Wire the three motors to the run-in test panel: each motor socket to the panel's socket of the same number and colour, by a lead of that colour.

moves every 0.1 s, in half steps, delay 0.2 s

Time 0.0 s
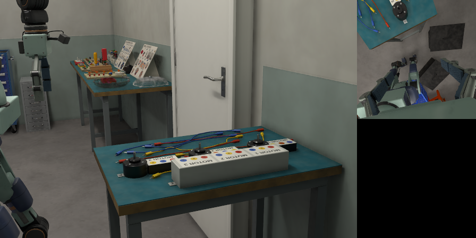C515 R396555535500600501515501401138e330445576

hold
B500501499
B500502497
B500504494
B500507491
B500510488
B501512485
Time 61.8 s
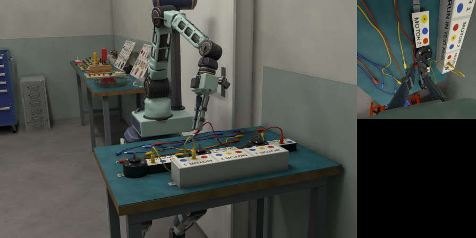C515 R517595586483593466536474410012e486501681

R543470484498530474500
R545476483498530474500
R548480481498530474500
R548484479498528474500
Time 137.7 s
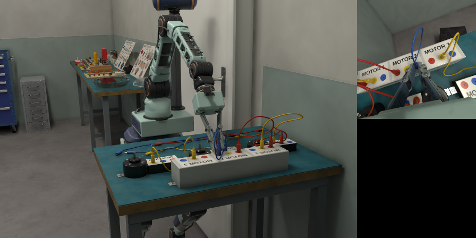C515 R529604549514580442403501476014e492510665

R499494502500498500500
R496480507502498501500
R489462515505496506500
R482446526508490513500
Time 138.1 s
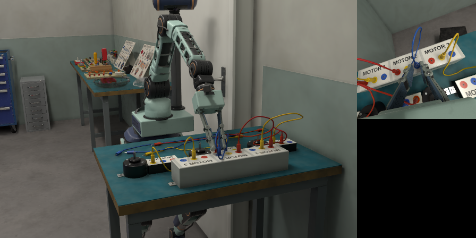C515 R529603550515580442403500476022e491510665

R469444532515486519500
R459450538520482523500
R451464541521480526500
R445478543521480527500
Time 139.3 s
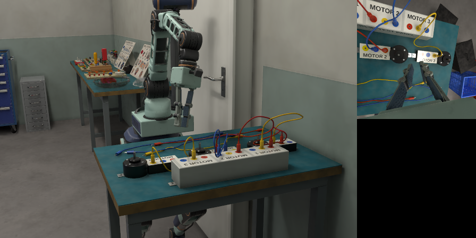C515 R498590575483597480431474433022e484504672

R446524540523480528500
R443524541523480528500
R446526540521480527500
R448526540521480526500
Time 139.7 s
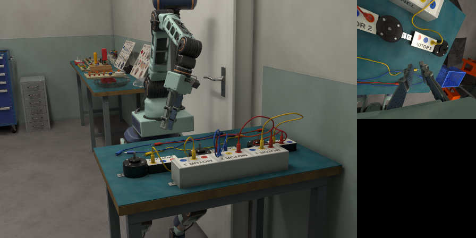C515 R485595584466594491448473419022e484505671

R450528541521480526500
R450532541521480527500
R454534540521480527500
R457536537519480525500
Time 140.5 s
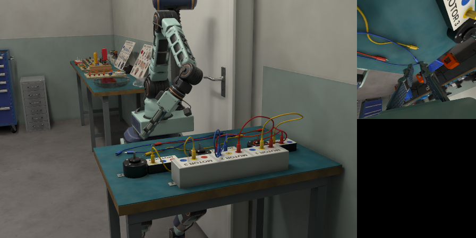C515 R466608600436577501481486403022e487506670

hold
hold
R494506498503498503500
R488512498506494508500
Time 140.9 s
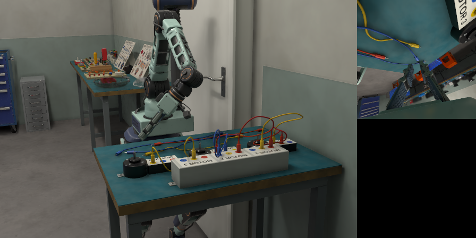C515 R466609600435576501482486403022e488506670

R480522498510490514500
R473530498515488519500
R470538495517486520500
R472540495515486519500
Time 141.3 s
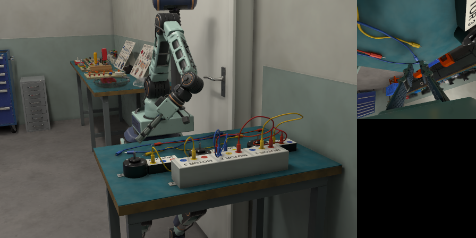C515 R462612600430571502488491401022e489508667

R478538497510490516500
R484532499507492511500
R490520499
R496512501
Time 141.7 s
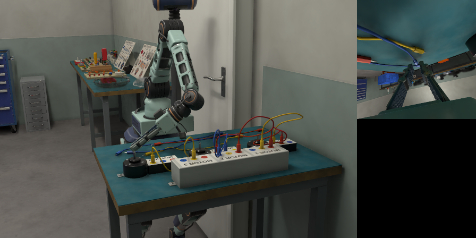C515 R456621599420561502498501400022e493516658

hold
hold
R498500499500500500490
R498500499500500500478
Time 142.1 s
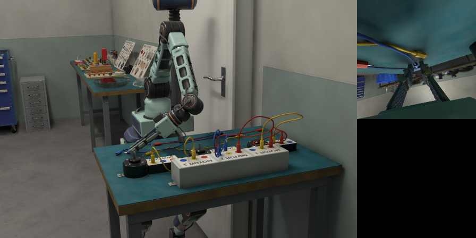C515 R456623599420560502499501400022e494517657

R500500500
hold
hold
hold
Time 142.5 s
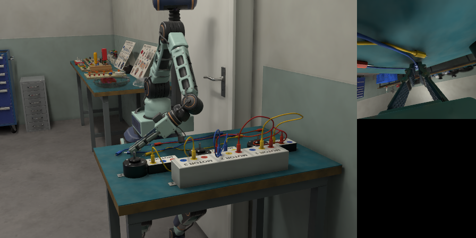C515 R456623599420560502499501400011e493517657

hold
hold
R501490498499502497500
R501480496495504494500
R502466494492510487500
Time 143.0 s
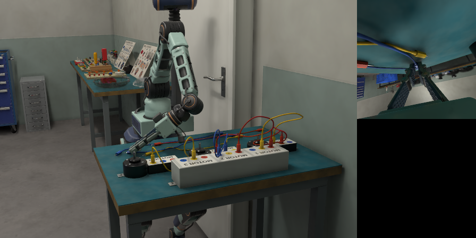C515 R456622599421561502498500400011e493516657

R504458493487514481500
R505452491484516476500
R504452489482518476500
R504454487481518475500
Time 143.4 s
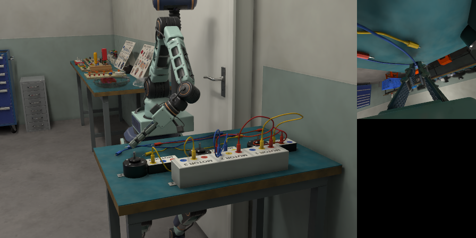C515 R457613597429571503488492401011e488510664

R507456485481518475500
R509458484481518473500
R512458481481518473500
R513462479481520473500
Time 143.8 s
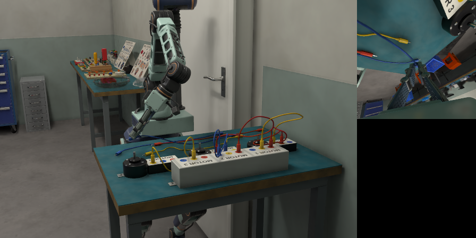C515 R458605595443582501474483405011e483506669

R513464477481520475500
R517468474481518475500
R519472472481518475500
R520478469481518473500
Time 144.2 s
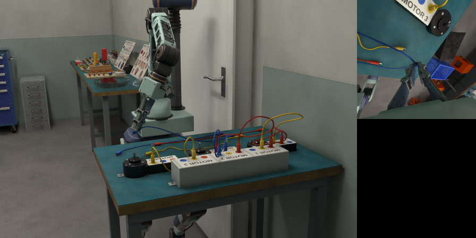C515 R462596589462592495455476414011e478502676

R520482469481518473500
R523488465481518475500
R525492466481518475500
R524496463481518473500
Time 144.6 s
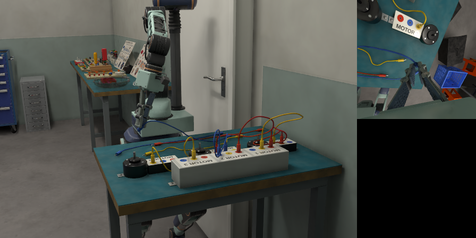C515 R466592582479597485439475425011e475501678

R524498463479518473500
R526502464479518473500
R528506465481518473500
R528510465481518475500
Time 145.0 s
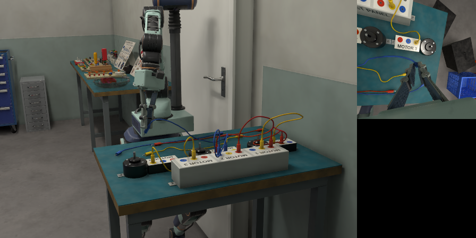C515 R472591574495596473424479438011e473501678

R525514466481518475500
R525518468479518473500
R525524468479518473500
R523530472481516475500
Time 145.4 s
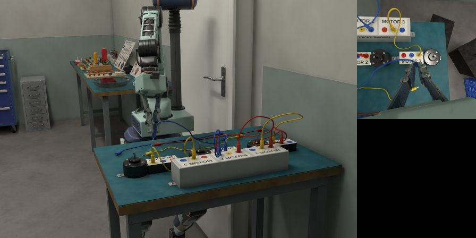C515 R478594566509591459413487452011e472501678

R520536475481516475500
R514540481484514478500
R510540488488512484500
R506532494493506489500
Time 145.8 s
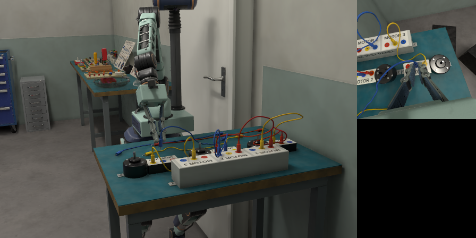C515 R482601561518582446407498465011e468502677

R503520497
hold
R502502501500500500500
R500500500
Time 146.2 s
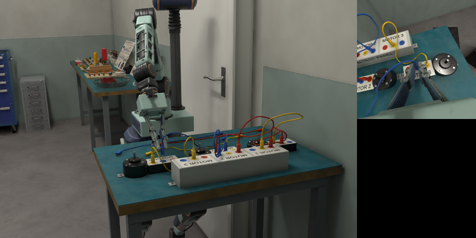C515 R483606560521579443405501467011e466503674

hold
hold
R502502501
R502506501499500502500
R501512503
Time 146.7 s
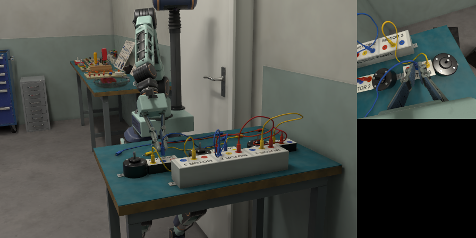C515 R483606560520579442405501468011e466503674

R499514502
R498514499
R500514500
R500518500
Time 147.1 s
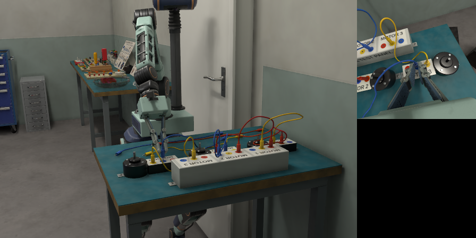C515 R483609560520579442405500468011e466503674

R500524500501502496500
R500528500
R500532500504500499500
R499534502
